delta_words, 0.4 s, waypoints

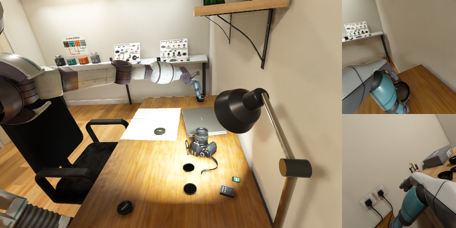R -95 431 -128, 83 35 43, 51 -17 -84, 119, tips 21 -14 152, 30 130 154, 6 130 155. L 182 546 1318, 37 92 -9, -23 0 -97, 52, tips 22 -8 153, 22 -108 155, 8 -54 93. Base. Camera 1348, -4 47 88, 100 9 0

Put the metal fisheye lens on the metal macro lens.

R up 1t500500500i500500500 L down 14 close 9t500494500i500508500m500500499 B500500500
